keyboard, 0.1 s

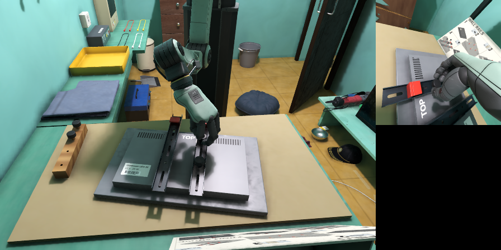R 41 490 562, 0 100 -1, 66 0 -75, 28, tips 19 32 148, 31 79 150, 8 80 150, -13 48 79. Base. Camera 595, -1 62 78, 100 1 0

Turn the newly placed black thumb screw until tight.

> s1 q8 x9
